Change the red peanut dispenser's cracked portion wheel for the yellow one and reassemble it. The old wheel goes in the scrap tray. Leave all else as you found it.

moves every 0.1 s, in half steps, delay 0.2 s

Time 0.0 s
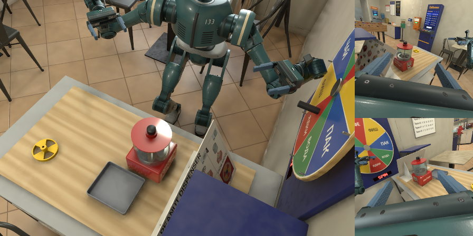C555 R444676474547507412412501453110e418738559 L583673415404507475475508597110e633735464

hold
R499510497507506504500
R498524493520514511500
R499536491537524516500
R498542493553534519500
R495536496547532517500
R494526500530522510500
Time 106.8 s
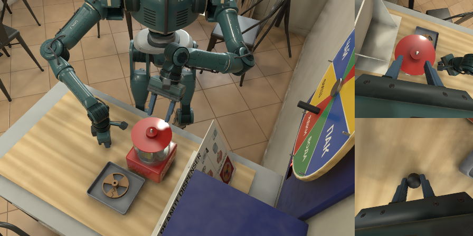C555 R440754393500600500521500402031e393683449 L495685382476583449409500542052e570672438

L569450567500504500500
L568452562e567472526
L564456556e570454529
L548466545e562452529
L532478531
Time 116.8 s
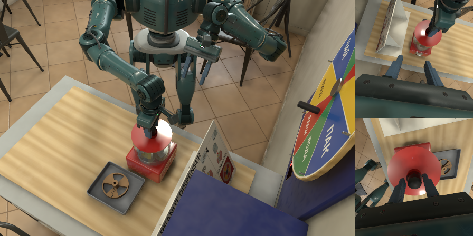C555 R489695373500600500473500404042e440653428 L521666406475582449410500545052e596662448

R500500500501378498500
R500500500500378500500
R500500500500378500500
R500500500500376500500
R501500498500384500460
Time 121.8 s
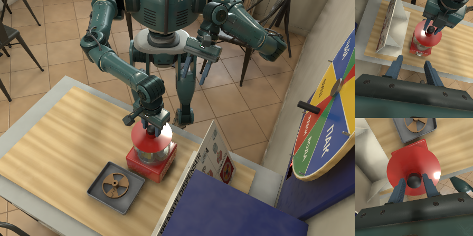C555 R489695373500600500412500547042e441655428 L521666406475582449410500545052e596662448

R500500500501378498500
R500498500501378498500
R500500500500378500500
R500500500500376500500
R500500500500376500500
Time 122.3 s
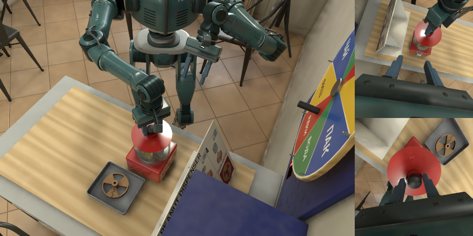C555 R489695373500600500419500442042e440654428 L521666406475582449410500545052e596662448

R498500499501378498500
R500500500503378499500
R500500500500378500500
R502500501500376500500
R500500500500378500500
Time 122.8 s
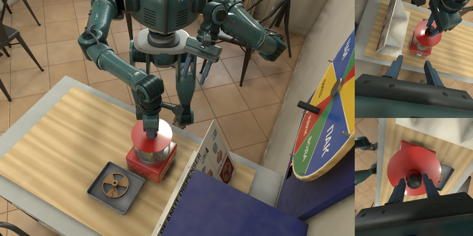C555 R489695373501600500517500401042e440653428 L521666406475582449410500545052e596662448

R500500500500378500500
R500500500500378500500
R500500500501384498460
R500500500502426501460
R498500499500472500460
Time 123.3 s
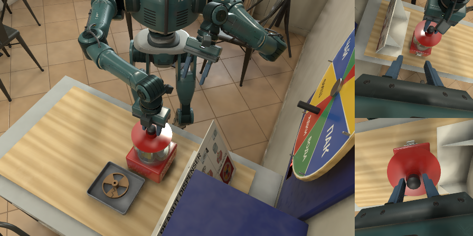C555 R489695373500600500596500471042e440652429 L521666406475582449410500545052e596662448

hold
R503500499500508500500
R503500499500550500500
R503500499500596500500
R503500499500618500500e503508499
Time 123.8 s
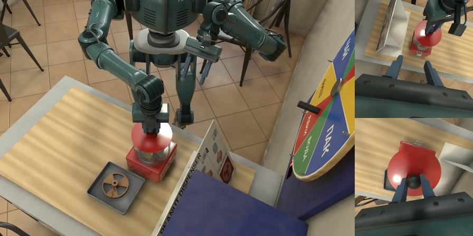C555 R489695373500600500600500502031e440652429 L521666406475582449410500545052e596662448

R503500499500622500500
R503500499499624502500
R500500500499626502500
R500500500499626502500
R500500500499624502500
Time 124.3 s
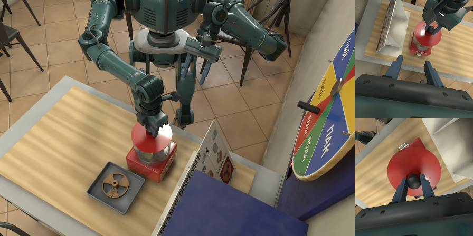C555 R489695373501600500557500418031e440653428 L521666406475582449410500545052e596662448

R500500500499622502500
R500500500499622502500
R502500501499622502500
R501500503499624502500
R501500503499624502500
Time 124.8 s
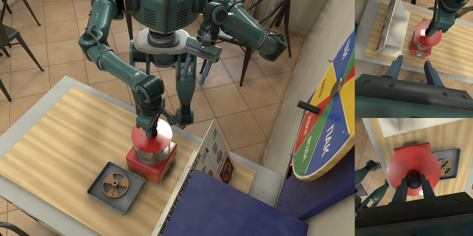C555 R489695373500600500451500413031e440654428 L521666406475582449410500545052e597662448

R501500503499622502500
R501500503499622502500
R501500503501622503500
R501500503501622503500e506510502
R501500503501622503500
